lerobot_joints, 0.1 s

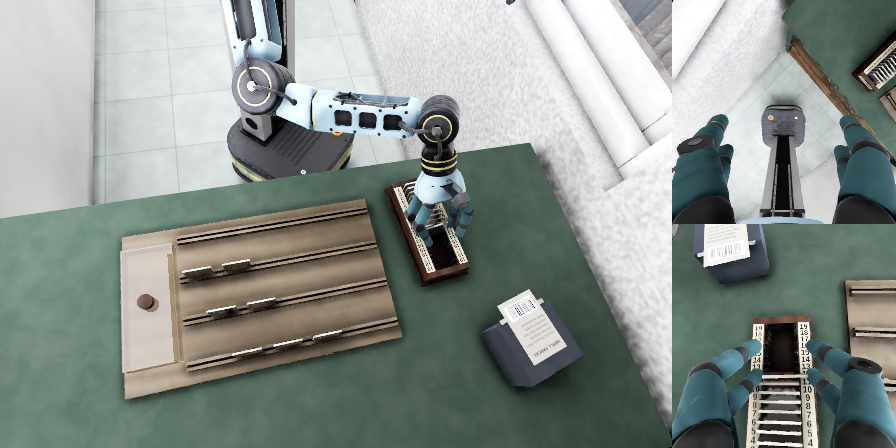R joints 39 39 -29 84 22 -82 150, 627 -391 87, 48 -32 -82, -65 -76 -9, 46, tips 19 -31 131, 19 31 131, -19 33 131, -19 -32 131. L joints 120 6 -99 65 -61 98 -32, 494 -4 336, 0 0 -100, 0 -100 0, 112, tips 19 66 131, 19 -66 131, -19 -66 131, -19 66 131. Torso joints 678. Base. Camera 556 -771 759, -14 38 -92, 84 54 10
{"right_j1.pos": 38.9, "right_j2.pos": 39.1, "right_j3.pos": -29.5, "right_j4.pos": 84.4, "right_j5.pos": 21.8, "right_j6.pos": -81.8, "right_j7.pos": 149.8, "right_grip.pos": 41, "right_thumb_x.pos": 18.6, "right_thumb_y.pos": -30.7, "right_thumb_z.pos": 130.8, "right_index_x.pos": 18.6, "right_index_y.pos": 31.0, "right_index_z.pos": 130.9, "right_middle_x.pos": -18.6, "right_middle_y.pos": 32.6, "right_middle_z.pos": 131.2, "right_ring_x.pos": -18.6, "right_ring_y.pos": -31.5, "right_ring_z.pos": 131.5, "left_j1.pos": 120.0, "left_j2.pos": 6.1, "left_j3.pos": -99.4, "left_j4.pos": 64.5, "left_j5.pos": -60.6, "left_j6.pos": 97.7, "left_j7.pos": -32.1, "left_grip.pos": 100, "left_thumb_x.pos": 18.6, "left_thumb_y.pos": 66.1, "left_thumb_z.pos": 131.0, "left_index_x.pos": 18.6, "left_index_y.pos": -66.1, "left_index_z.pos": 131.0, "left_middle_x.pos": -18.6, "left_middle_y.pos": -66.1, "left_middle_z.pos": 131.0, "left_ring_x.pos": -18.6, "left_ring_y.pos": 66.1, "left_ring_z.pos": 131.0, "t1.pos": 678.2, "forward.pos": 0.0, "left.pos": 0.0, "turn_left.pos": 0.0}

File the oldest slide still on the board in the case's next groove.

{"right_j1.pos": 41.4, "right_j2.pos": 36.2, "right_j3.pos": -32.8, "right_j4.pos": 80.1, "right_j5.pos": 18.5, "right_j6.pos": -83.1, "right_j7.pos": 148.9, "right_grip.pos": 48, "right_thumb_x.pos": 18.6, "right_thumb_y.pos": -34.6, "right_thumb_z.pos": 130.8, "right_index_x.pos": 18.6, "right_index_y.pos": 34.9, "right_index_z.pos": 130.9, "right_middle_x.pos": -18.6, "right_middle_y.pos": 36.3, "right_middle_z.pos": 130.7, "right_ring_x.pos": -18.6, "right_ring_y.pos": -36.7, "right_ring_z.pos": 130.4, "left_j1.pos": 120.0, "left_j2.pos": 6.1, "left_j3.pos": -99.4, "left_j4.pos": 64.5, "left_j5.pos": -60.6, "left_j6.pos": 97.7, "left_j7.pos": -32.1, "left_grip.pos": 100, "left_thumb_x.pos": 18.6, "left_thumb_y.pos": 66.1, "left_thumb_z.pos": 131.0, "left_index_x.pos": 18.6, "left_index_y.pos": -66.1, "left_index_z.pos": 131.0, "left_middle_x.pos": -18.6, "left_middle_y.pos": -66.1, "left_middle_z.pos": 131.0, "left_ring_x.pos": -18.6, "left_ring_y.pos": 66.1, "left_ring_z.pos": 131.0, "t1.pos": 678.1, "forward.pos": 0.1, "left.pos": 0.2, "turn_left.pos": 0.0}
